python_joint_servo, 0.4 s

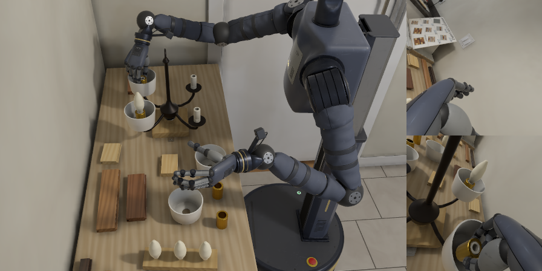R joints 59 21 -32 65 69 -86 -47, 652 -148 992, 0 0 -100, 34 94 0, 17, tips 15 24 125, 17 68 126, 7 45 69, -10 41 63, -21 41 57. L joints -23 17 21 141 -19 -34 132, 452 387 1129, 96 -25 13, -25 -97 -1, 96, tips 15 12 123, 21 -106 124, 4 -106 125, -13 -107 122, -28 -104 102. Torso joints 737. Base. Camera 390 1093 1894, 2 -72 -69, -100 -2 0
right.servo_j([1.028, 0.367, -0.567, 1.128, 1.211, -1.502, -0.823])
right.gripper.move(0.017)
right.move_thumb(0.015, 0.024, 0.125)
right.move_index(0.017, 0.068, 0.126)
right.move_middle(0.007, 0.045, 0.069)
right.move_ring(-0.010, 0.041, 0.063)
right.move_little(-0.021, 0.041, 0.057)
left.servo_j([-0.394, 0.301, 0.368, 2.465, -0.327, -0.591, 2.310])
left.gripper.move(0.096)
left.move_thumb(0.015, 0.012, 0.123)
left.move_index(0.021, -0.106, 0.124)
left.move_middle(0.004, -0.106, 0.125)
left.move_ring(-0.013, -0.107, 0.122)
left.move_little(-0.028, -0.104, 0.102)
torso.move(0.737)
base.move(0.000, 0.000, 0.000)

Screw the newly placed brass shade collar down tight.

right.servo_j([1.028, 0.367, -0.567, 1.129, 1.211, -1.503, -0.821])
right.gripper.move(0.024)
right.move_thumb(0.015, 0.020, 0.125)
right.move_index(0.016, 0.073, 0.126)
right.move_middle(0.007, 0.045, 0.068)
right.move_ring(-0.010, 0.041, 0.062)
